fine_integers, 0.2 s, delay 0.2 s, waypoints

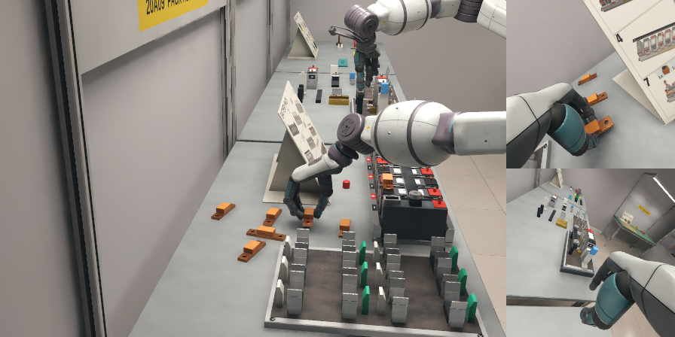R 720 -430 226, 0 0 -100, -42 -91 0, 25, tips 21 26 153, 22 89 154, 8 54 93. L 876 204 24, 1 1 -100, -100 4 -1, 20, tips 22 -37 153, 33 -78 154, 9 -77 154. Base. Camera 830 1589 660, 13 -93 -35, -99 -14 0
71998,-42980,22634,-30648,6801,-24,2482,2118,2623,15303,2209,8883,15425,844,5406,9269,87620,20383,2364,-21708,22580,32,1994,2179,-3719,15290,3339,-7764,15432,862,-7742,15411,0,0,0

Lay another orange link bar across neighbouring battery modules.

71883,-42977,22669,-30609,6764,-41,2555,2159,2543,15325,2152,8854,15417,801,5380,9218,81732,14329,9196,-21776,22684,19,617,2273,-5242,14889,3249,-7047,15231,816,-6946,15110,4,-6,-1
